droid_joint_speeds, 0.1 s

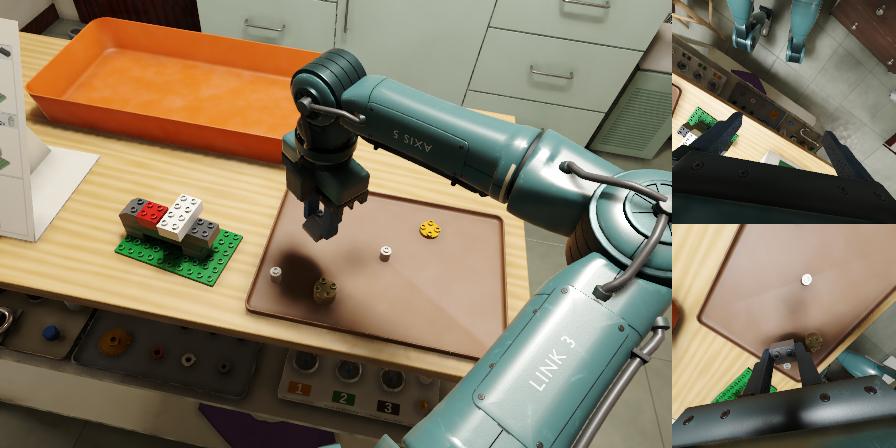R joints 119 57 -117 103 -75 85 104, 452 -292 99, 0 0 -100, -89 -46 0, 30. L joints 121 39 -88 117 121 -98 81, 332 119 217, 0 0 -100, 0 100 0, 110. Torso joints 269. Base. Camera 57 -202 589, 61 -17 -78, -19 -98 7

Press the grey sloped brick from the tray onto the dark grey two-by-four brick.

[0.12, -0.27, -0.13, -0.05, 0.16, -0.11, -1.01, 1.00, 0.01, 0.00, 0.01, -0.01, 0.01, -0.01, -0.01, 0.00, -0.007, 0.000, 0.000, 0.00]
